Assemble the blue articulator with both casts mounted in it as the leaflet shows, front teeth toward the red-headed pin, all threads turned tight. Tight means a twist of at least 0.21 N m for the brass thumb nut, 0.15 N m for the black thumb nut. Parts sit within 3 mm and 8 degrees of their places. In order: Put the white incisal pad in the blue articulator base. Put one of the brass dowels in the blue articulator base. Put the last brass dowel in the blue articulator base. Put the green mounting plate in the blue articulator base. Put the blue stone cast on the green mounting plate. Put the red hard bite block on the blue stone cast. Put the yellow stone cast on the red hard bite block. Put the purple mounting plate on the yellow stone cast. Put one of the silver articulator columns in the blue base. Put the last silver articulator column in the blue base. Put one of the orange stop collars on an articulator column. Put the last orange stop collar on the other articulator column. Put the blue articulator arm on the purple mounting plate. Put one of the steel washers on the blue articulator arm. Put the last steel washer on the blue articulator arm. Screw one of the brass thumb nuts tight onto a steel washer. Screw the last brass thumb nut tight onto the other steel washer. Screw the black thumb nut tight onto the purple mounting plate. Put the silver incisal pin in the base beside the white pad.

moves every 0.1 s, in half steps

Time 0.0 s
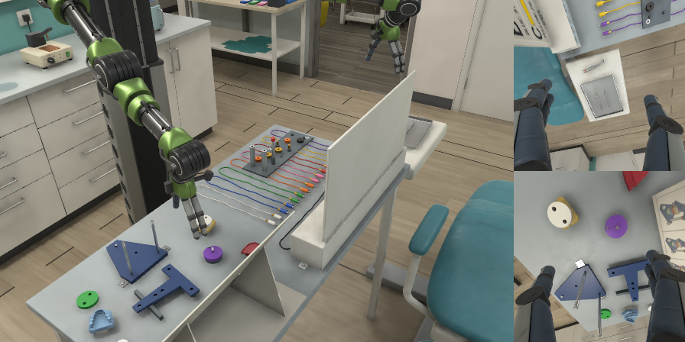C533 R454689488500600500557500418126t500425646i512574647m488574647e410603535 L612640640500600500443500582126t500575645i512426647m488426647e539563642

R494496505 L491496502
B504501500
B513505500
B524509499
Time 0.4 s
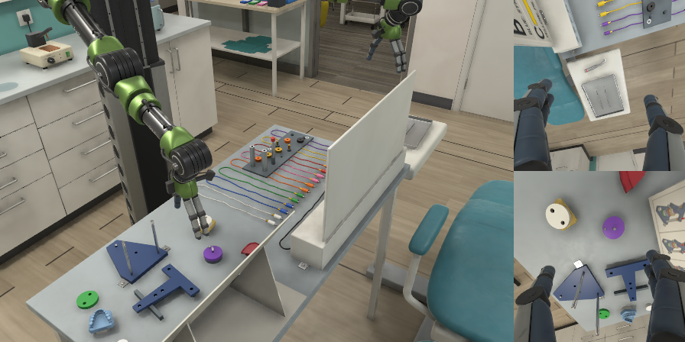C533 R456688486500600500557500418126t500425646i512574647m488574647e413601533 L614639639500600500443500582126t500575645i512426647m488426647e541564641

B532513499
B535514499
B532513500
B524509500
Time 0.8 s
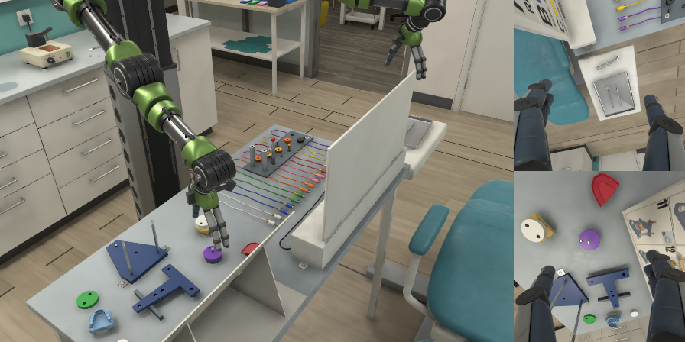C533 R471690476499600500557501418126t500425646i512574647m488574647e425601524 L629642628499600501443499582126t500575645i512426647m488426647e553565632

B513504500
hold
L474484509
hold
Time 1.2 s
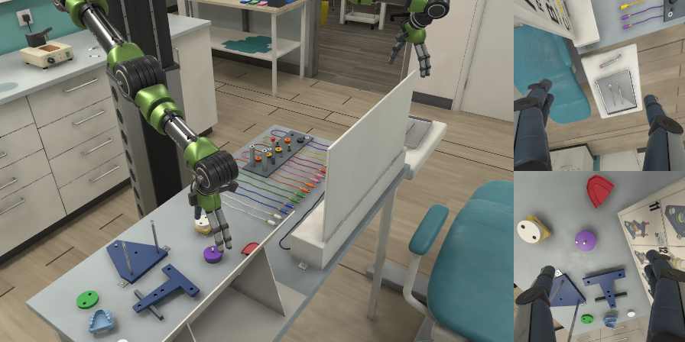C533 R470689476500600500557500418126t500425646i512574647m488574647e428602522 L628639628500600500443500582126t500575645i512426647m488426647e556562630

hold
hold
hold
hold
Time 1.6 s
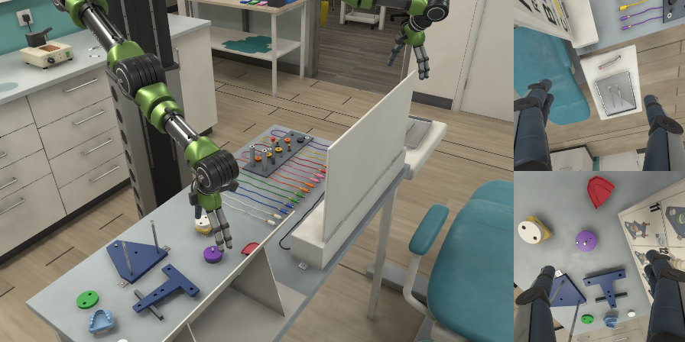C533 R472689475500600500557500418126t500425646i512574647m488574647e428601522 L629641627499600500443499582126t500575645i512426647m488426647e556565630

hold
hold
hold
hold
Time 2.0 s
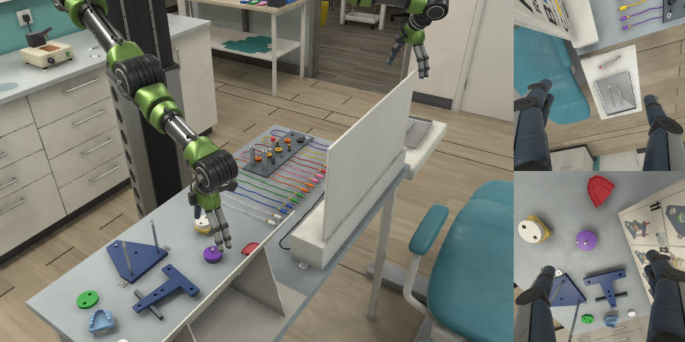C533 R471689476500600500557500418126t500425646i512574647m488574647e428602522 L629640628499600500443500582126t500575645i512426647m488426647e556563630

hold
R495490504e503486497 L494492500e499506498
R494476505e502472499 L493476501e499490498
R493456504e502456499 L491456502e499470498
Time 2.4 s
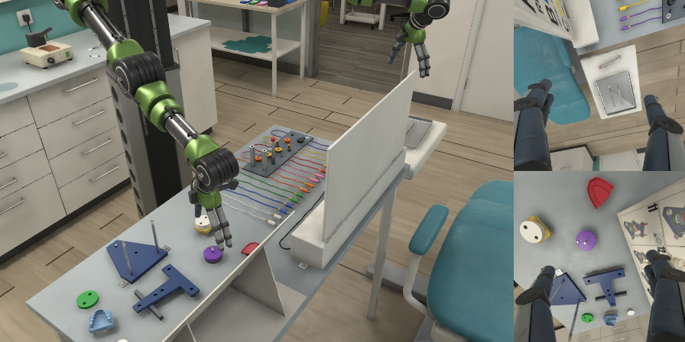C533 R471688475500600500557500418126t500425646i512574647m488574647e428600522 L629639627499600500443499582126t500575645i512426647m488426647e556563630

R490442506e497464505 L490440504e499454498
R490436506e497456503 L489436502e500448497
R491440508e500450503 L489440502e499454498
R494450505e509424492 L490452501e499470498
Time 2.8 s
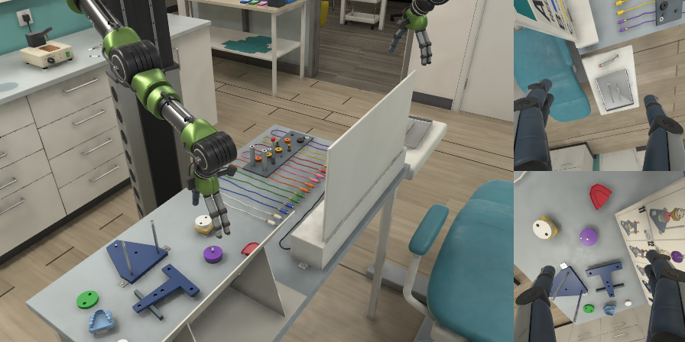C533 R471676476500600500557500418126t500425646i512574647m488574647e427593523 L629627627499600500443500582126t500575645i512426647m488426647e556552630

R494470505e509440492 L493470501
Re508464493
hold
hold
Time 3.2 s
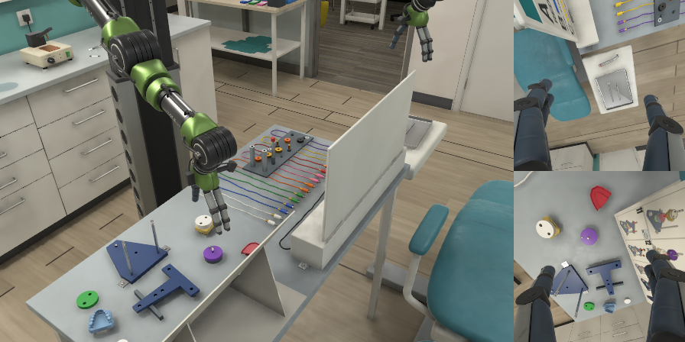C533 R471674476500600500557500418126t500425646i512574647m488574647e428586522 L629625627499600500443499582126t500575645i512426647m488426647e556549630

hold
hold
R496492498497510497500t500501500i500499500m500499500 L491496508
R499486490496522495500t500510500i500490500m500490500 L491496513500498500500
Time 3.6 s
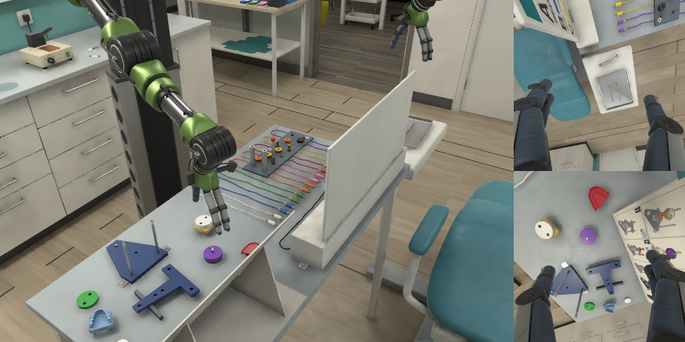C533 R471674475500600499554499416126t500426646i512573647m488573647e428587522 L629625628499600500443499582126t500575645i512426647m488426647e556549630

R504480478493536492500t500512500i500488500m500488500 L493496522500496500500
R505476466492550491500t500511500i500489500m500489500 L494496529500494500500
R502472456491562489500t500510499i500490499m500490499 L494496539500494500500
R498468449492570491500t500511500i500489500m500489500 L494496542500494500500
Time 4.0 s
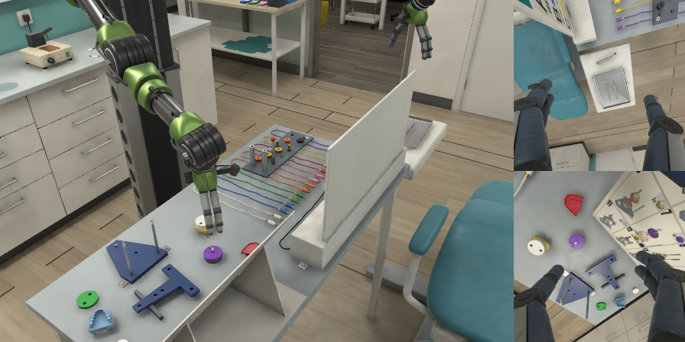C533 R473670467504600493524493403100t500440646i512558647m488558647e424588521 L630625633499600500440499580126t500575645i512426647m488426647e556550633

R491468447493572492500t500511500i500489500m500489500 L493496543499494498500
R485468446495574494500t500512500i500488500m500488500 L493496543499492498500
R477470449496574495500t500511500i500489500m500489500 L493496541502492499500
R471470448497576497500t500511500i500489500m500489500 L492498536502494499500
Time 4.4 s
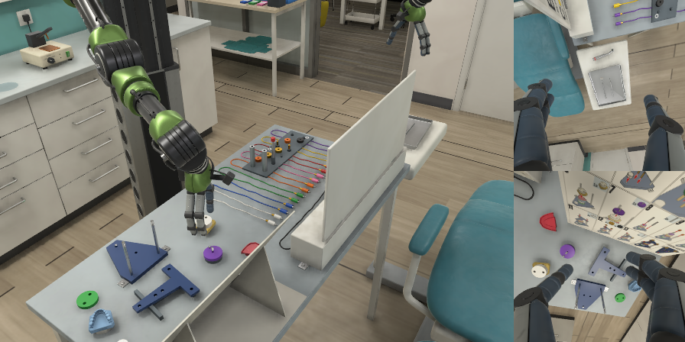C533 R471665457503599489478489403073t500454646i512545647m488545647e419590518 L630625641499600500437500577126t500575645i512426647m488426647e557549637

R467472449500576500500t500511500i500488500m500488500 L492496531500496500500
R462476451503576500500t500512500i500488500m500488500 L493496522500496500500
R457478453504574502500t500512500i500488500m500488500
R454480456504574502500t500504499i500497499m500497499
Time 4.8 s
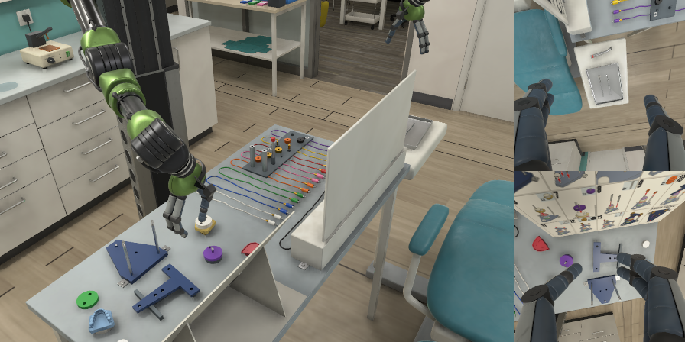C533 R464661448496600491435491424047t500468646i512531647m488531647e413591515 L630625644499600500435499576126t500575645i512426647m488426647e557550639

R452484457504574502500t500515496i500488497m500488497
R451486458505576503500t500503499i500498499m500498499
R448486458505576503500t500515496i500488498m500488498
R445488458505574503500t500498502i500500502m500500502
